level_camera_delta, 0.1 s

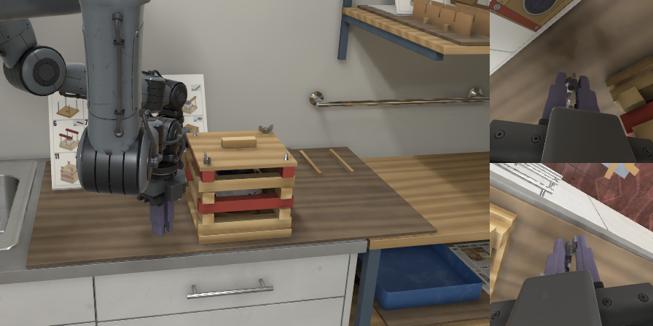R -152 610 1112, 0 100 0, -63 0 -78, 15. L -167 609 1400, 0 100 0, 84 0 -54, 16. Base. Camera 680, 2 38 92, 100 -4 0

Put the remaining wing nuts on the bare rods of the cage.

R511442486500479500485 L501438499500498500484 B500500500
